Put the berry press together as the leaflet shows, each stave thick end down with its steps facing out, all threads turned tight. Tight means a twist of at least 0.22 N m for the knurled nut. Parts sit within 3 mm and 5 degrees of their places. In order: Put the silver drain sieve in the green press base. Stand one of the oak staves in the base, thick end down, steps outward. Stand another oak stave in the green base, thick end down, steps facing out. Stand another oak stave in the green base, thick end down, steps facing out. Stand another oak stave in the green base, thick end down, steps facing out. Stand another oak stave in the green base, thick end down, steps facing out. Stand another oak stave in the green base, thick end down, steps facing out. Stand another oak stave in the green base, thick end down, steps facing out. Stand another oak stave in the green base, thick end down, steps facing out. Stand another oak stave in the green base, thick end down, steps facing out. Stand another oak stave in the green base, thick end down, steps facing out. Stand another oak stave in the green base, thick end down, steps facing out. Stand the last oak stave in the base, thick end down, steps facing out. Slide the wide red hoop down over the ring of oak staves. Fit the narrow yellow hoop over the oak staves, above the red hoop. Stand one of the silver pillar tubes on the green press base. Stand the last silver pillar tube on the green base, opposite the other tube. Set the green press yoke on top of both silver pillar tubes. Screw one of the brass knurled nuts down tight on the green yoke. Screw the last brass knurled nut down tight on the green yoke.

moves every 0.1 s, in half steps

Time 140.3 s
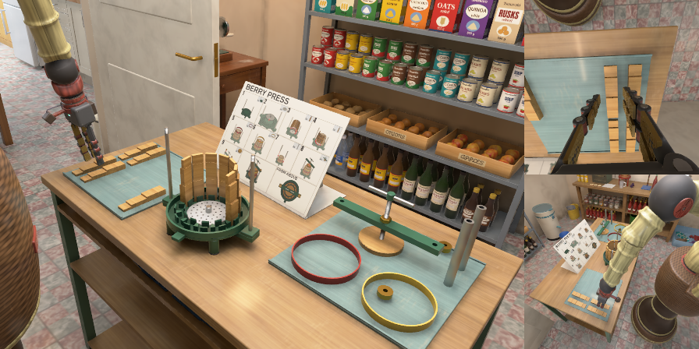C529 R380653540512599512427501568044e367489486

hold
hold
hold
hold
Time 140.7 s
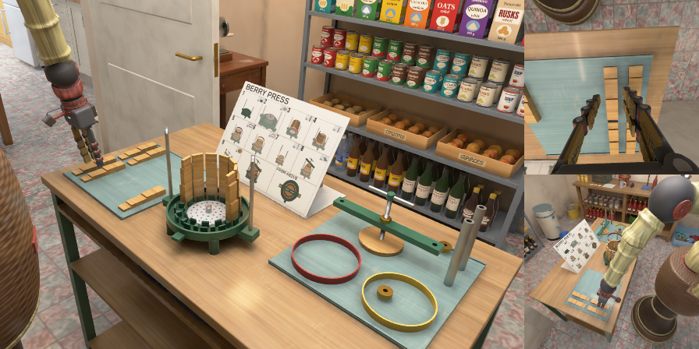C529 R380654540512598513426500568044e367490486

R499498498
R499498498
R501498497
hold
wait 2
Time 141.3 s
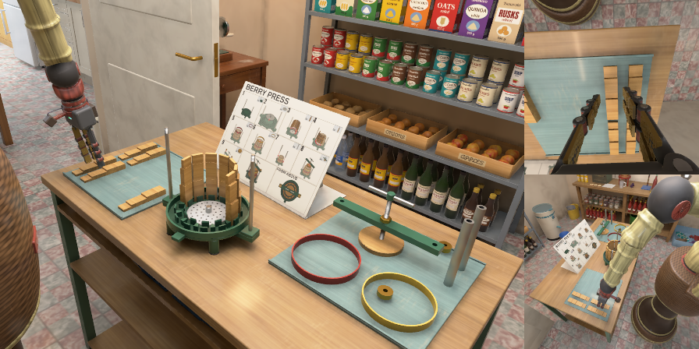C529 R380654540512598513426500568044e368490486

R499508498
R500520500
R503532501
R505534502
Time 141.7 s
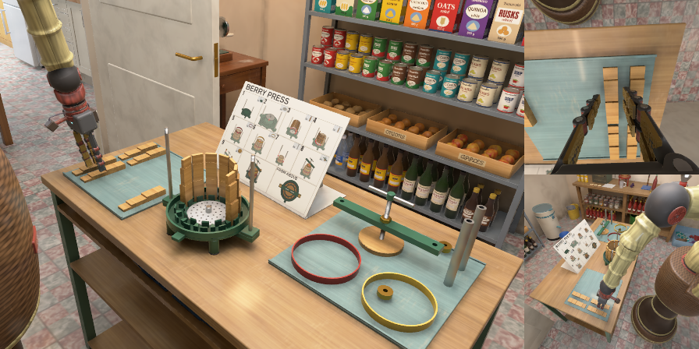C529 R380659541512599513426500568044e368494488

R504528499
R501516502502500499474
R499506498
R499500496
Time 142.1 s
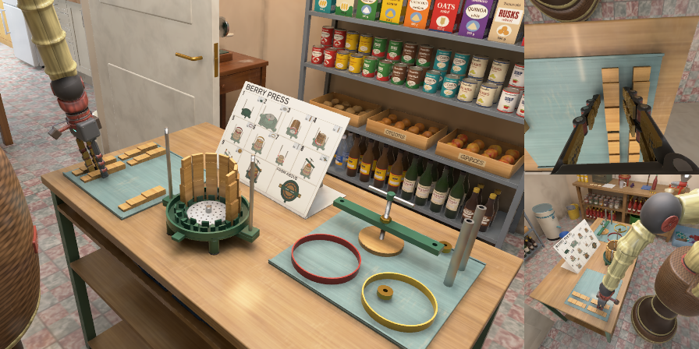C529 R381664541512598513426500568044e368499489

hold
hold
hold
hold
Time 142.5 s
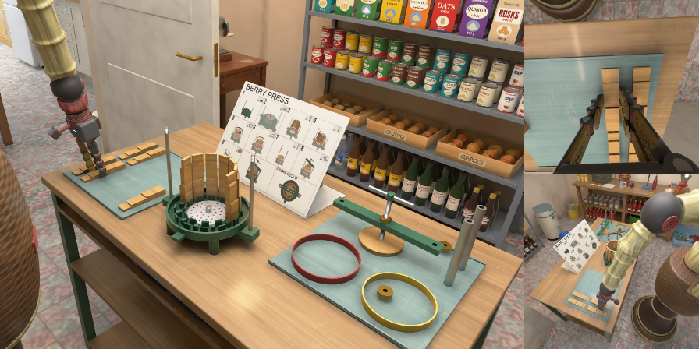C529 R381664541512598513426500568028e368499489

hold
R499494498
R499484498
R500472496497498499500
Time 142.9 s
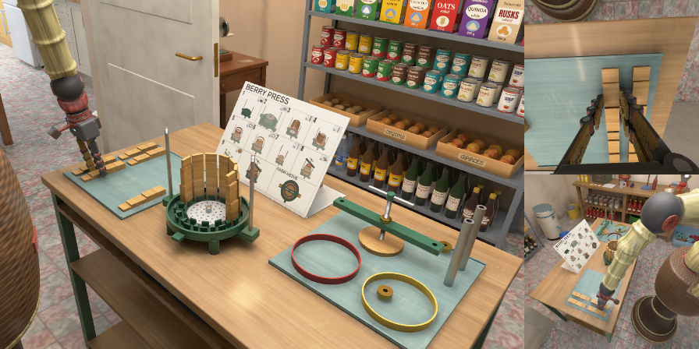C529 R381663541512598513426500568028e368498489

R503456492490490495500
R508448488477480492500
R514452482465468488500
R518460476453458484500
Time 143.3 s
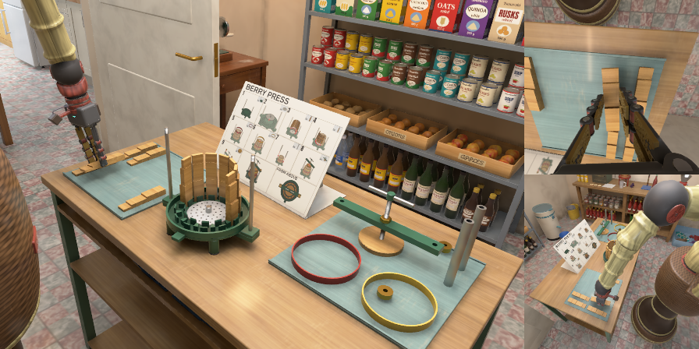C529 R383653539516599500418514555028e367491490

R522466474450454481500
R525468475450454481500
R526472473450454481500
R525474471450454481500
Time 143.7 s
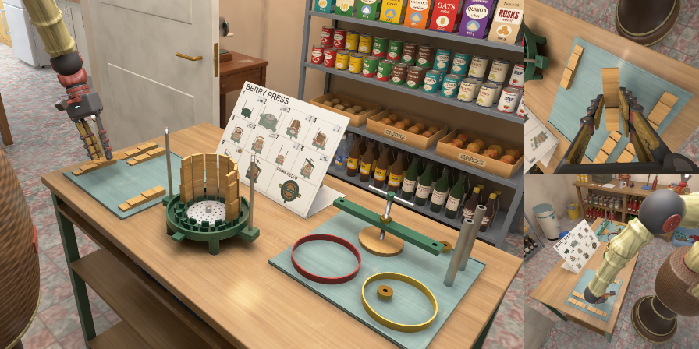C529 R389647534533590473409538514028e363496495

R525476471449454479500
R527476475451452479500
R528480474451452480500
R528480472450452481500
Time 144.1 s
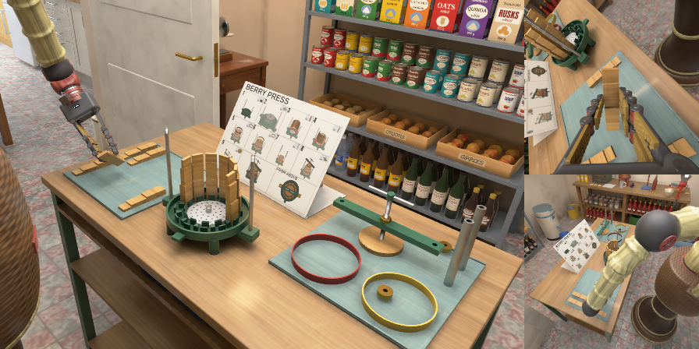C529 R395643529557571459418546466028e357505499

R528482472449452479500
R528484474451452479500
R530488471451454480500
R531490470450454481500
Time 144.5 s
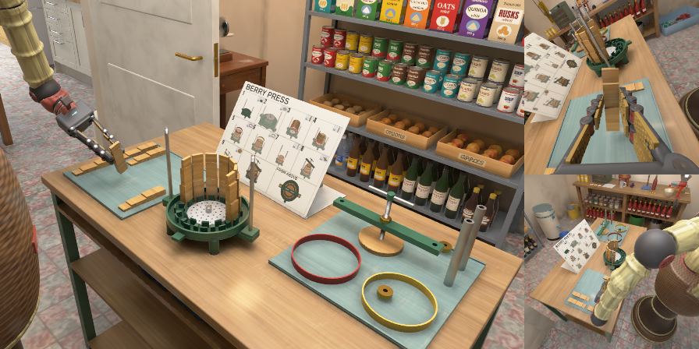C529 R401640523580546461443535426028e350514502

R532496472450452481500
R532504472451452480500
R527514475457458483500
R520524479464464486500
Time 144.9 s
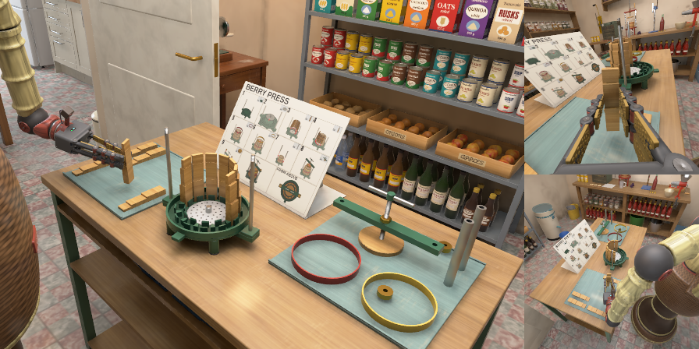C529 R408641518595523478475509404028e347524502

R510526487477478492500
R503522492490490495500
R501512497
hold
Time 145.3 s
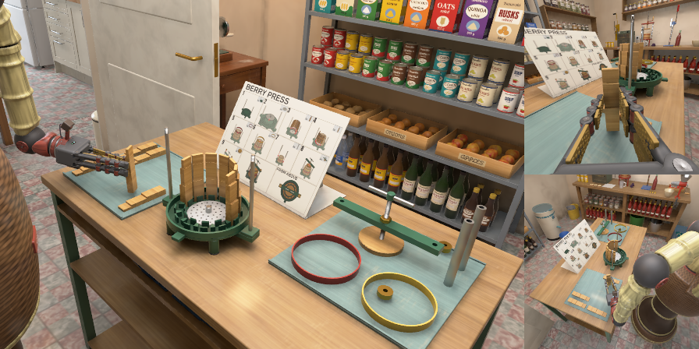C529 R410646517597517486486500401028e346532503

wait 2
R499496496
hold
R499496496
hold
R499494496
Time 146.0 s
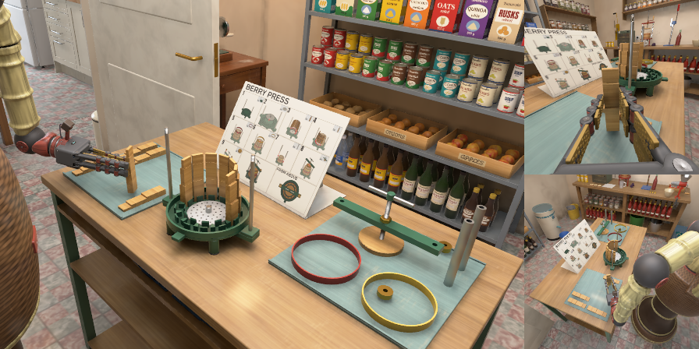C529 R410646516597518486486500401028e346531503

hold
hold
R499504498
R499510498
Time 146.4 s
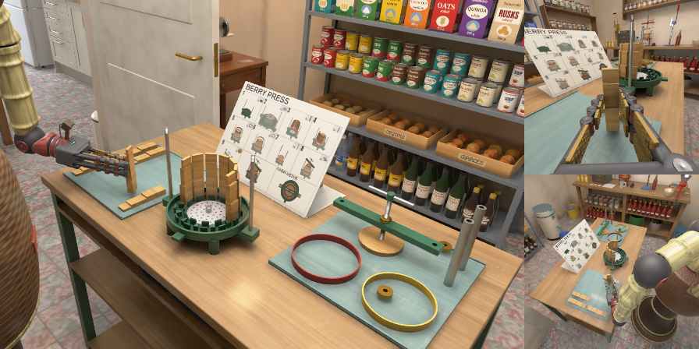C529 R410647516597518486486500401028e346532503

R499510496
R499508496502498499513
R499504498
R499500498500500500500
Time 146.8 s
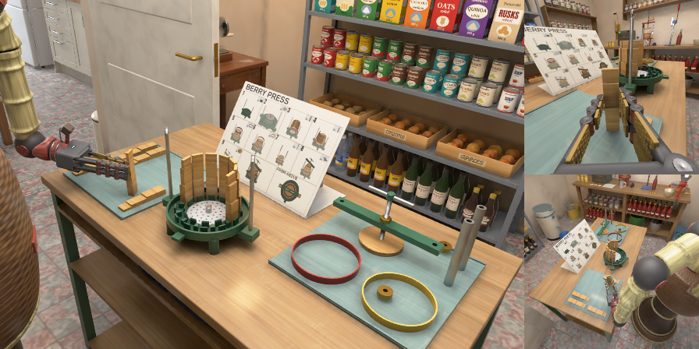C529 R410649516598517486486500401028e345534503

hold
hold
hold
hold
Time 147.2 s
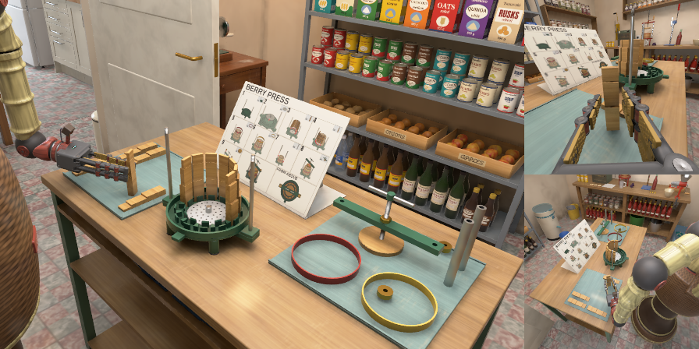C529 R410649517598517486486500401041e345535503

hold
R497496497
R487494499
R475490501501500502500
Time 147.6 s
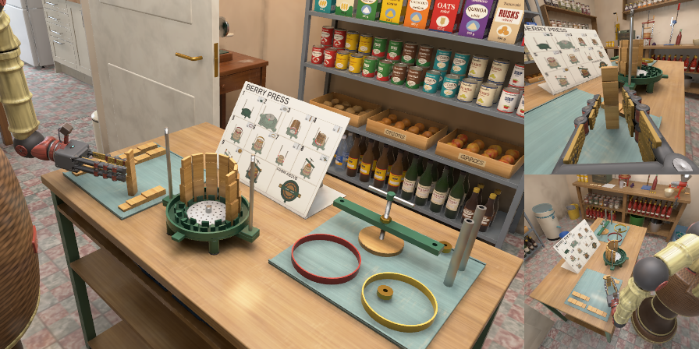C529 R408649517597517486486500401041e344534503

R462484502507506506500
R458476502514514509500
R463466499526528518500
R475458497537540528500
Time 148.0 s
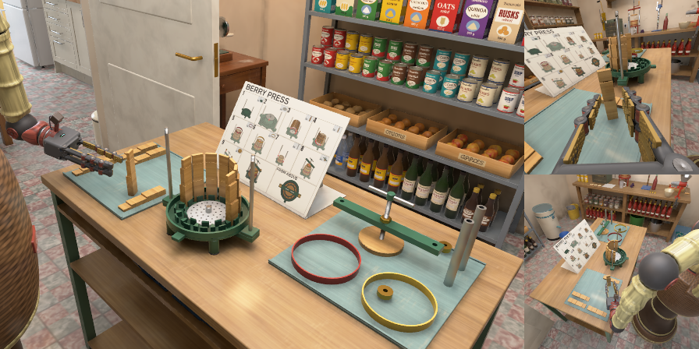C529 R400644517592530476471512405041e341525502

R488452496543546533500
R496452495543546533483
R502454495544548534500
R509456494544548534500
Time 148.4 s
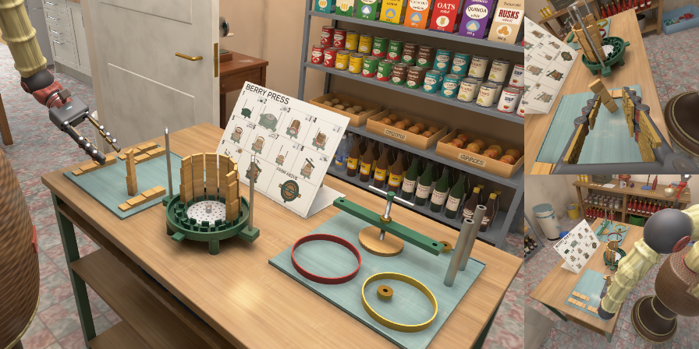C529 R399635517570561463437528428041e352500496

R515458494544548534500
R519462495544548534500
R524464495544546534500
R528466495543546533500
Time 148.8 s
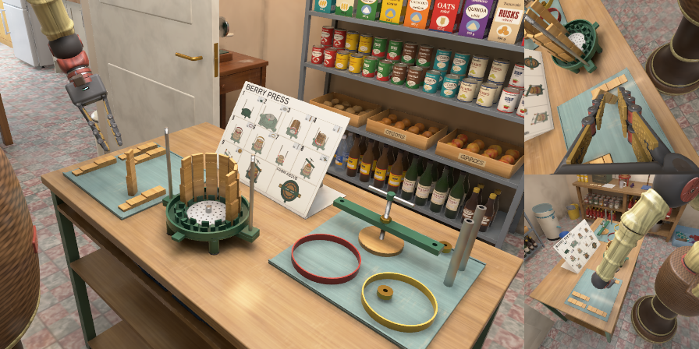C529 R404628516538587469410527464024e368479485

R532472494543546533500
R536480494542546535500
R541492495541544533500
R541502495537540528500
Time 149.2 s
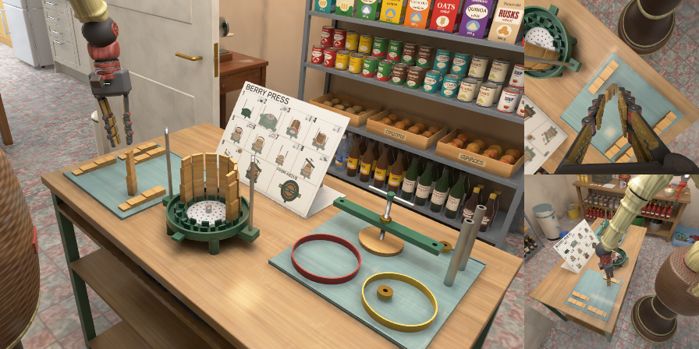C529 R412625516508599490400509503024e384467471

R530508495527528519500
R518510497517516511500
R505506496
R500500496501502502500
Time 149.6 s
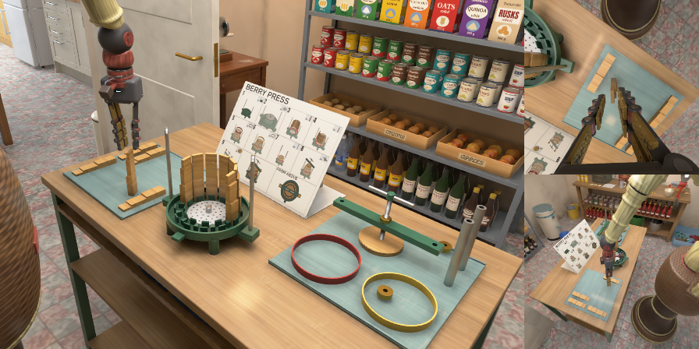C529 R415628516500600500401500514024e392467467

hold
R501496497
hold
hold
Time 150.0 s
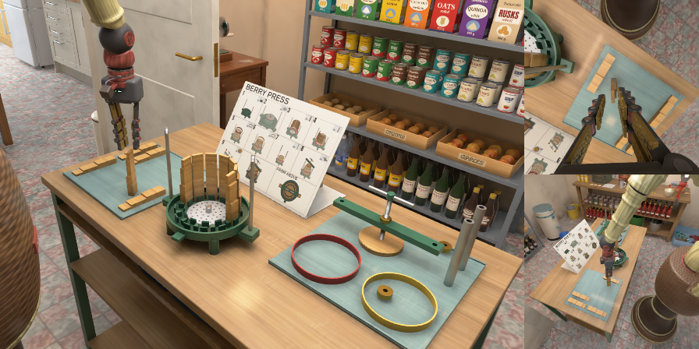C529 R415627516500600500401500514024e392467467

R497506499
R496516500
R496526500
R497530499
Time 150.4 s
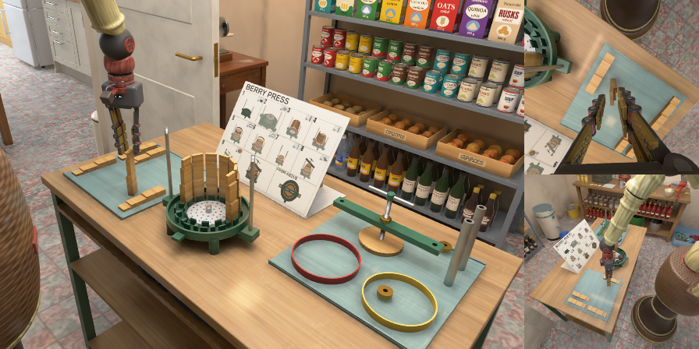C529 R415632516500600499401500514024e393470469

R499524496
R499514496502498499476
R499506496
hold
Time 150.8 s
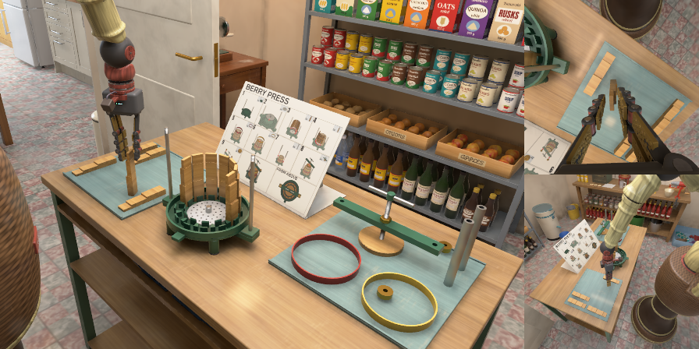C529 R415636516500600500401500513024e394473471

hold
hold
hold
hold
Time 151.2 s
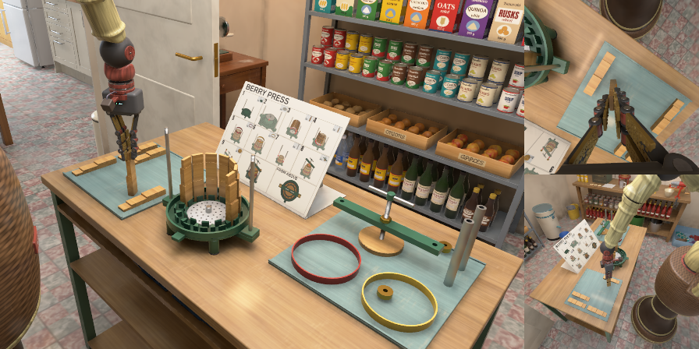C529 R415636516500600500401500513008e394473471

hold
hold
hold
R499494496
R499484496
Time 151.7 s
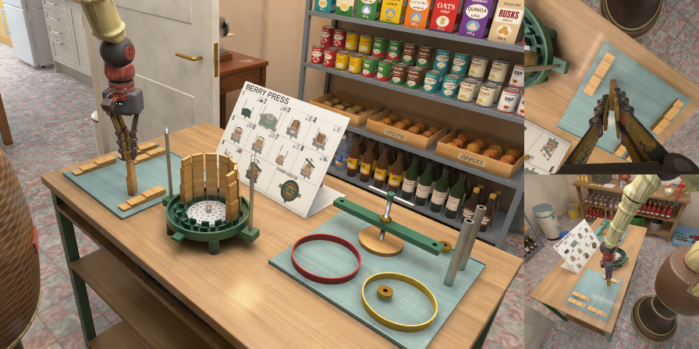C529 R415636516500600500401500513007e394473471

R502470493
R514452475
R529440452
R546432426503496501500
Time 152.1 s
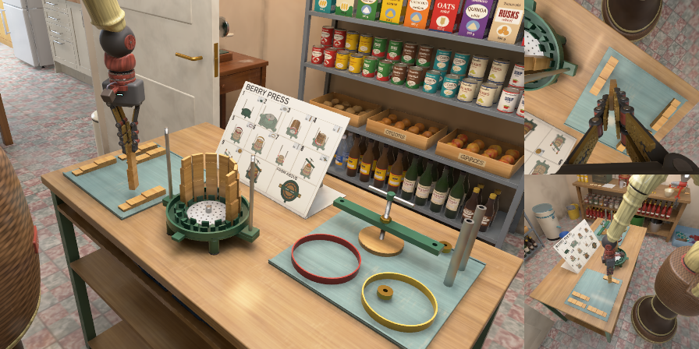C529 R418627511500600501401500513007e394465464

R560434408503492501500
R575442402502492499500
R585456404501492497500
R592474412502490499500
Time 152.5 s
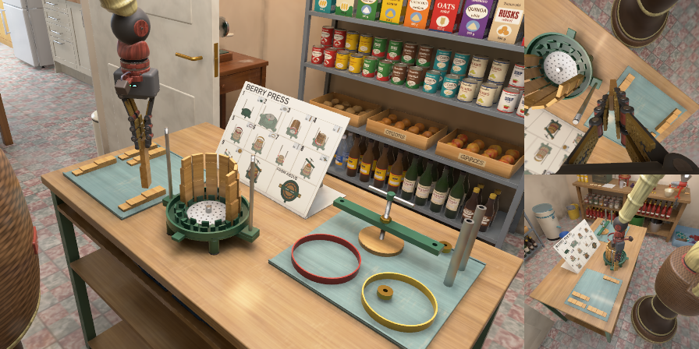C529 R434615491500600504400500507007e399455446

R598490421502492499500
R588504440501494497500
R569516458
R541522478
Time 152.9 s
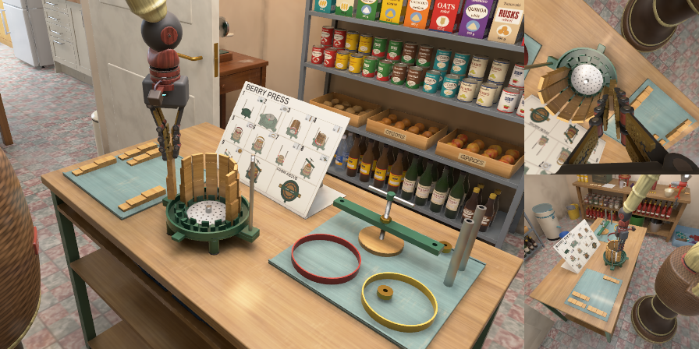C529 R453615478499600506400499502007e409457438

R516520492
R503512497
R499506496
hold
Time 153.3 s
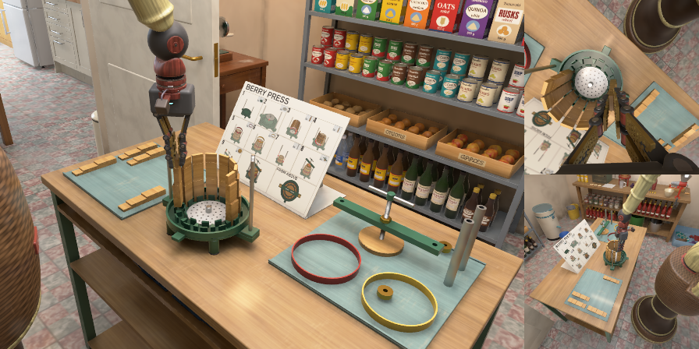C529 R455619477500600505400500502007e412459439

R501498497
hold
hold
hold
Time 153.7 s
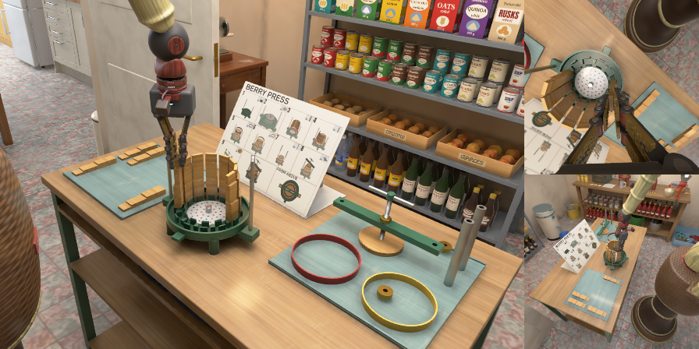C529 R455619477500600505400500502007e412459440

R500500500
R501502504
R501504504
R501504502
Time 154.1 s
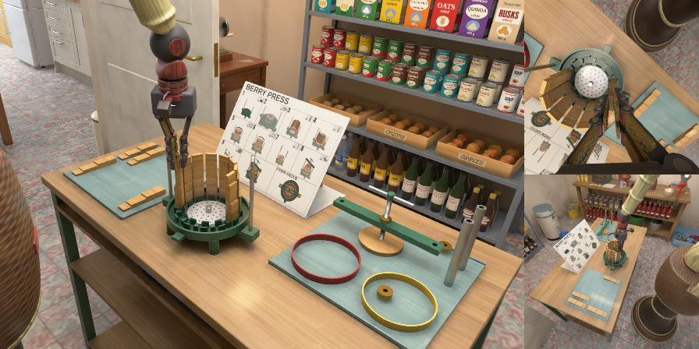C529 R456620478500600505400500502007e413460441

R499504498
R499504498
R499504496
R499504496
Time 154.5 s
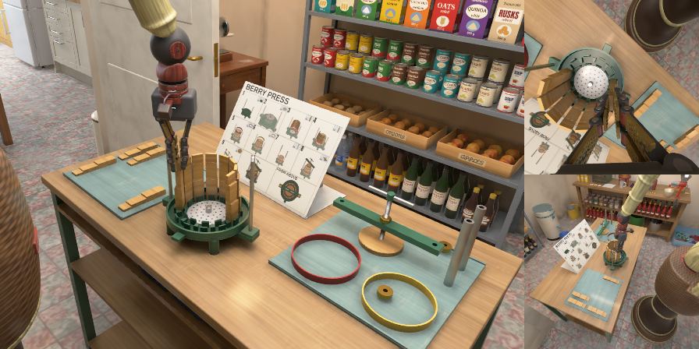C529 R456622479500600506400500502007e414461441

R499496498
R499496498
hold
hold
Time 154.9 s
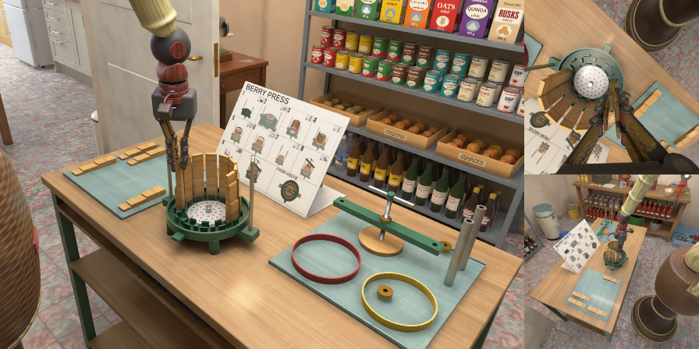C529 R456622479500600505400500502007e414462441

hold
hold
R497496493
R498496490
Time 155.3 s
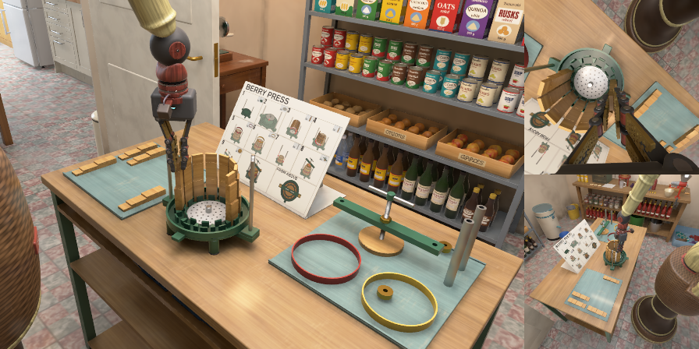C529 R456622478500600505400500502007e414461441

hold
R499498496
R499504496
R499506498
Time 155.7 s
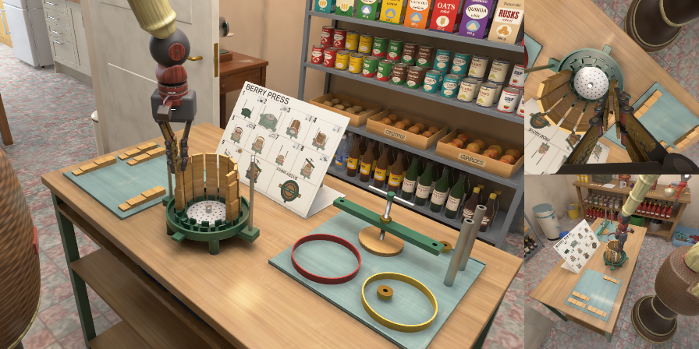C529 R456623478500600506400500502007e414462441

R499504498
hold
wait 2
R497498499
R498500501497500499500
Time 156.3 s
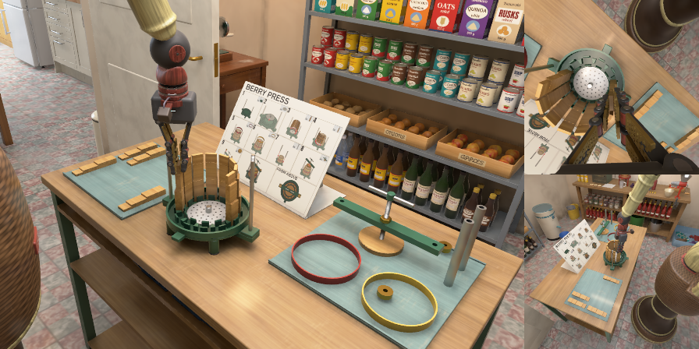C529 R456623478500600506400500502007e415462441

R499504503496500500500
R500504504494500500500
R500504504
R499502503497500499512
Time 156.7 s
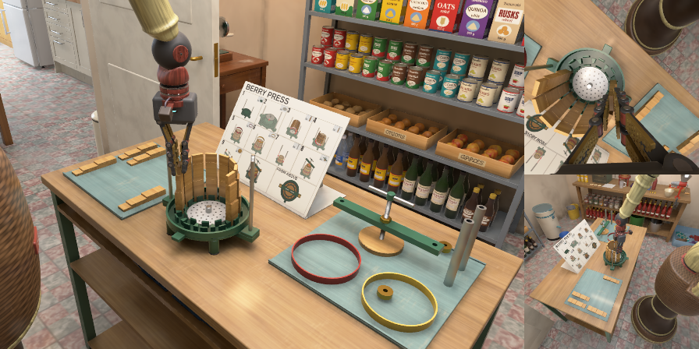C529 R456625479500600502400500502007e415464444

hold
hold
hold
hold
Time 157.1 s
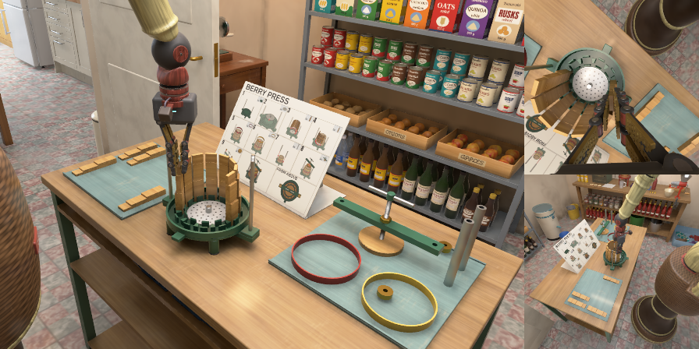C529 R456625480501600501400501502007e415464445

hold
hold
hold
hold
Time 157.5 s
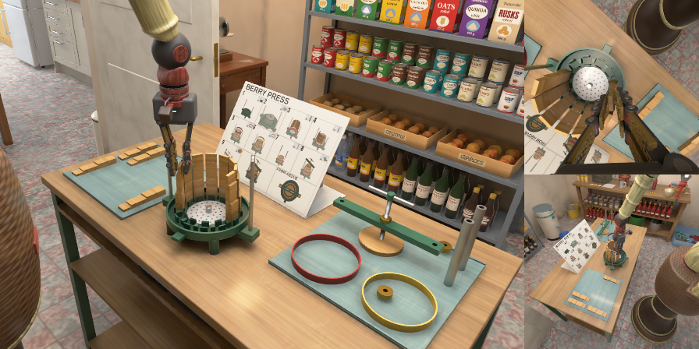C529 R456625480501600501400501502019e415464445

hold
R499494496
R499484496
R499468496500500500525
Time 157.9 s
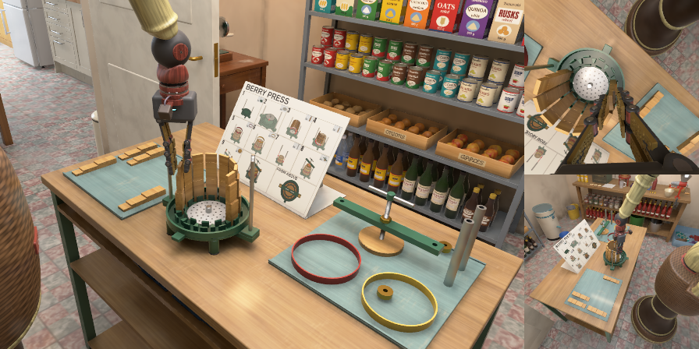C529 R456623480501600501400501502019e414463444

R493448498
R484436502
R459434510501502502500
R433438520501504502500
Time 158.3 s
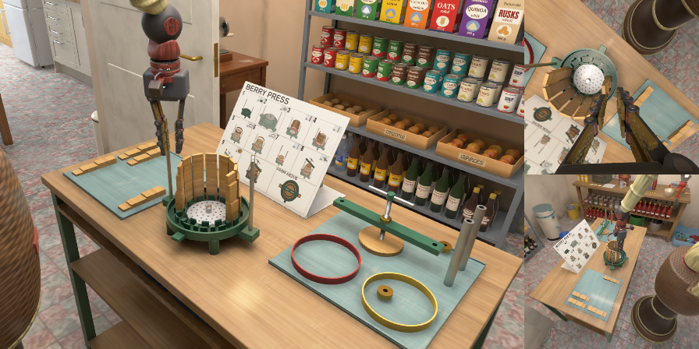C529 R450610481500600501400500504019e406455440

R408454538503512501500
R393470555504518500500
R390488571504522500500
R395502584507526502500
